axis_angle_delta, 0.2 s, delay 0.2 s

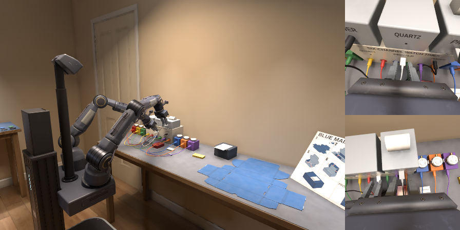R 688 -107 187, 47 0 -88, 0 -100 0, 27. L 684 3 108, 70 2 -71, 4 -100 1, 27. Base. Camera -435 -1155 560, 74 64 -20, 65 -76 1

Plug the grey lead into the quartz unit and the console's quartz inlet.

right position: -3.7 -6.2 3.1; rotation: -0.12 -0.05 -0.99 6.6
left position: -4.7 0.5 6.7; rotation: 0.05 0.00 1.00 9.6
base: 0.0 0.0 0.0
